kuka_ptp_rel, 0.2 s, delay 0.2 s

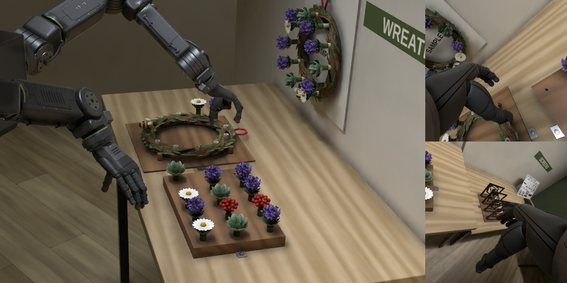R joints 117 23 -117 115 -113 69 -77, 498 -33 208, 0 0 -100, 100 -7 0, 81, tips 13 -10 103, 18 89 104, 3 90 105, -11 90 102, -24 88 86. L joints -20 113 -12 101 61 -41 86, 458 559 135, -1 0 -100, -69 -73 0, 62, tips 13 -2 104, 20 -76 106, 5 -76 105, -8 -34 55, -18 -33 50. Torso joints 766. Base. Camera 1197 -1110 957, -38 82 -44, 90 43 3

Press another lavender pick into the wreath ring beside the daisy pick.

R: PTP_REL {A1 0.05, A2 -0.07, A3 0.04, A4 0.06, A5 0.03, A6 0.08, A7 0.09}
L: PTP_REL {A1 -9.65, A2 6.62, A3 7.24, A4 -3.75, A5 2.03, A6 0.12, A7 4.49}
L: GRIP(61.3)
